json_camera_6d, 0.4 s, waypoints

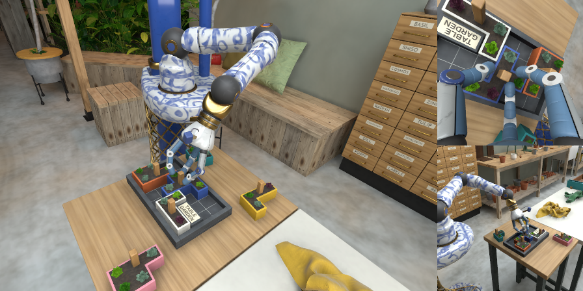R -105 74 671, -49 85 17, -61 -48 63, 32, tips 0 -34 146, 16 9 146, -16 9 146. Base. Camera 522, 5 -82 -57
{"arm": {"position": [-0.105, 0.074, 0.671], "rotation": [-0.621, -0.200, -0.758, -0.613, -0.479, 0.629], "gripper": 0.032, "thumb": [0.000, -0.034, 0.146], "index": [0.016, 0.009, 0.146], "middle": [-0.016, 0.009, 0.146]}, "base": [0.000, 0.000, 0.000]}

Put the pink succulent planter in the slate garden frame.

{"arm": {"position": [-0.107, 0.039, 0.626], "rotation": [-0.621, -0.200, -0.758, -0.613, -0.479, 0.629], "gripper": 0.032, "thumb": [0.000, -0.035, 0.146], "index": [0.016, 0.010, 0.146], "middle": [-0.017, 0.009, 0.147]}, "base": [0.000, 0.000, 0.000]}
